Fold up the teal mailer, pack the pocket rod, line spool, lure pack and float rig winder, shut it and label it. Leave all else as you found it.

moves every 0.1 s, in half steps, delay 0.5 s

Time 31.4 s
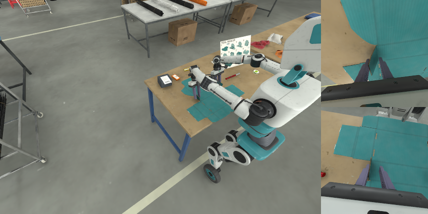C552 R638729499523591465416500446026e684648485 L581729463523591465584500554027e573645416

hold
R501498502504498516500 L495498498514500497500
R503496501506496532500 L494496496529502493500
R504494500508496538500 L493494494537504490500
R504496500507496536500 L493494494537504490500
R503496501507494536500e593488514 L492496495535506491500
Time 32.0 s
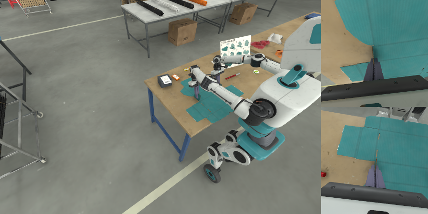C552 R638729499523591465416500446002e685648485 L582729463523591465584500554002e573645416

R503496501507492536500 L492496496535508491500e452488428
R504496500507490536500 L494496496536508493500
R504498500509490535500 L494496496536508493500
R504498500509490535500 L495496498536510493500
R503498501509488535500 L495498498537512495500
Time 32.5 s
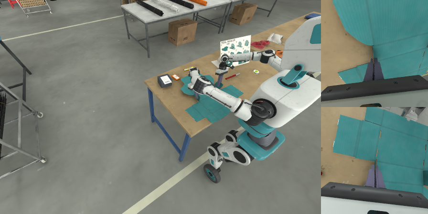C552 R639728499496595470420479443002e712643493 L580728461529595491585478549002e553637395

R503500501511486534500 L495500498535512496500
R502500499510486533500 L497500497535514496500
R502500499510484533500 L496500495535514496500
R502502499512484532500 L495500498535516496500
R502502499512482532500 L495500498533518498500
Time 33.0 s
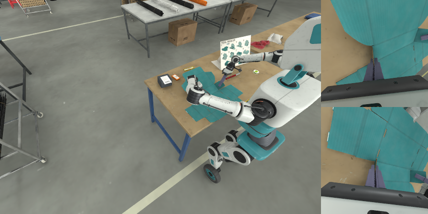C552 R641727500466590474437458435002e733646492 L579727460538590520586458530002e543639375

R500502500512480532500 L495502498533518498500
R500504500513480529500 L497502499532518499500
R500502500513480529500 L497502499532520501500
R500502500515478529500 L497502499532522501500
R498504501514476527500 L497504499530522501500
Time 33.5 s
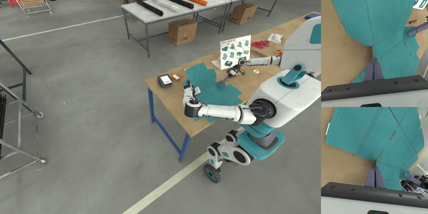C552 R642727500442578476462448424002e747652487 L577727459547578542585448502002e540647360

R498504501514476527500 L496504500531522503500
R497504499516474526500 L496504501529524504500
R497502499517474523500 L496502501529524504500
R497504499517474523500 L498504501528526507500
R496504500519474523500 L497504503528526507500
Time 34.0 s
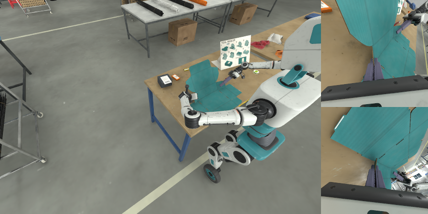C552 R642727501427562471492451413002e752661483 L576727458557562554582451470002e541657352

R496502501519472521500 L499504503527526509500
R496502500519472521500 L499502503525526510500
R496504500520472518500 L498504501525528510500
R496502500522472518500 L499504503526528512500
R496502500523472517500 L499502503525526514500
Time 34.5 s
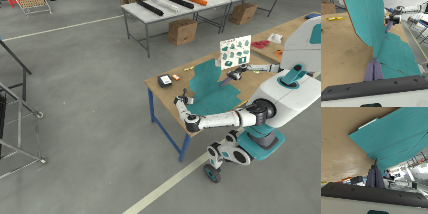C552 R642727502422548461523465409002e748668482 L574727458568549555572465440002e543666354

R496500500525476516500 L499502503525522516500
R495500498527480515500 L499502503526520518500
R495500498530480517500 L500502500527520520500
R495502498532480516500 L501502502526518522500
R495502498531482514500 L501502502526518522500e497490503
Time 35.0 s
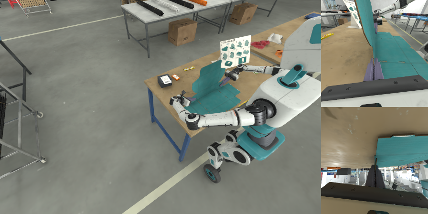C552 R642728502424542450550489414002e738673484 L573728458577542548556489418002e546671362

R495502498530482512500 L500502500524518523500
R495502498532482511500 L499500503524518525500
R495502498534482511500e508488504 L499502503524516525500
R495502498534484511500 L501502502523516526500
R495502498533484509500 L501502502521516528500
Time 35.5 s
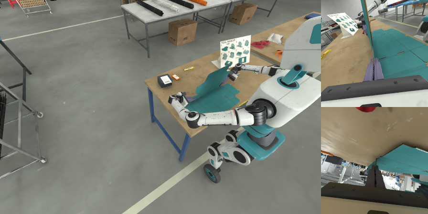C552 R641727502427544447565519427002e736674484 L573728459579543544539519410002e546671364

R493502498533482507500 L501502502519518527500
R493500498531480503500 L501500504515518529500
R494500496532478499500 L501500504511520530500
R494500496530478495500 L503500503509522531500
R494500496530480495500 L505500502508520531500
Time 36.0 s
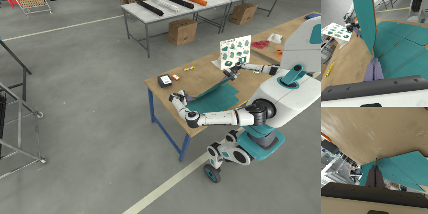C552 R640727502431551449572546448002e738672485 L572728459575551542517547413002e545669363

R495500493532480494500 L505500502508518531500
R495500493531482492500 L505500502508518531500
R495500493531482492500 L507500502506518532500
R495502493531482492500 L507500502506516534500
R495500493531484492500 L507500502506514534500
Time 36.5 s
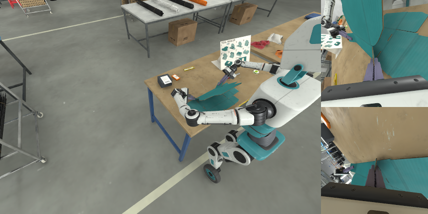C552 R639727501440565453579558479002e736667487 L573727459568565534485558420002e544665365

R497500493533486492500 L507500502506514534500
R496502491533486490500 L509500501506512534500e495474504
R496502491533488490500 L509502501504510535500e496472508
R497502493533488490500 L507502502506510534500
R497504493531490492500 L508502499506510534500
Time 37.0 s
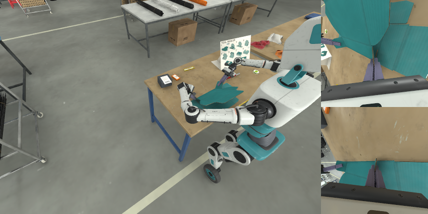C552 R638727500453582466584553512002e736662489 L574727459550582528454553429002e542659366

R497504493530492495500 L508504499507508529500
R498504494518496497500 L504504500506504517500
L501506502505500507500
hold
hold
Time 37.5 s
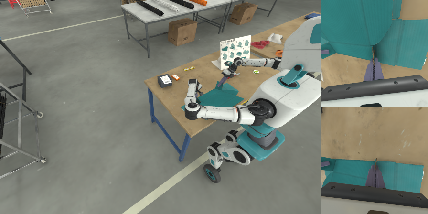C552 R638727498465593489585536538002e734657490 L577727458525593527430537439002e542653368

hold
hold
hold
hold
hold
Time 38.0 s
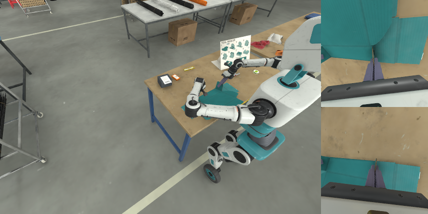C552 R638727497469595497585529544002e733656491 L577727458516595527424529441002e542652370

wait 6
R500508500 L499506503506498500500
R499508503490506508500 L497506503504494488500
R500508506476510511500 L493506503501488474500
R501506508471512513500 L491504505499486468500
R499502509468514512500 L491500505496486467500
R499500509467514510500 L491500505496484467500
R498500507469514509500 L493500505494484468500
R500500504469516508500 L495500504494484468500
R500502504471516507500 L495502504494482472500
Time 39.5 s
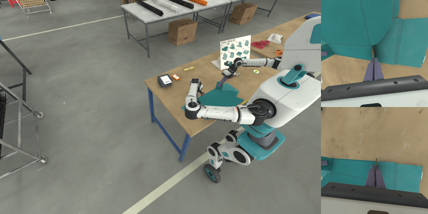C552 R638727498462591484585541534002e736658490 L576727458531591527434541437002e542654367

R499502503482512504500 L497500503496488482500
hold
R497500499
hold
R497502499496502501500 L501500502499496498500
